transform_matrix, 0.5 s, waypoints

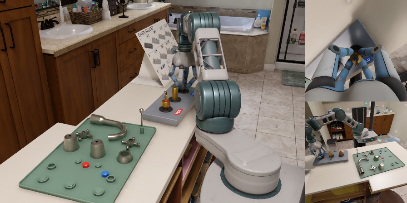R 393 -553 68, 0 0 -100, -100 -2 0, 26, tips 0 -24 157, 23 0 156, 0 22 156, -22 0 157. Base. Camera 83 696 589, 31 -85 -43, -94 -34 -1
matrix: 0.017 -1.000 0.003 0.393 -1.000 -0.017 0.004 -0.553 -0.004 -0.003 -1.000 0.068; gripper: 0.026; thumb: 0.000 -0.024 0.157; index: 0.023 0.000 0.156; middle: 0.000 0.022 0.156; ring: -0.022 0.000 0.157
base: 0.000 0.000 0.000

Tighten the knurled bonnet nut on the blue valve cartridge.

matrix: -0.356 -0.935 -0.002 0.395 -0.935 0.356 -0.002 -0.553 0.002 0.002 -1.000 0.070; gripper: 0.012; thumb: 0.000 -0.016 0.154; index: 0.012 0.001 0.151; middle: 0.000 0.011 0.151; ring: -0.011 0.001 0.152
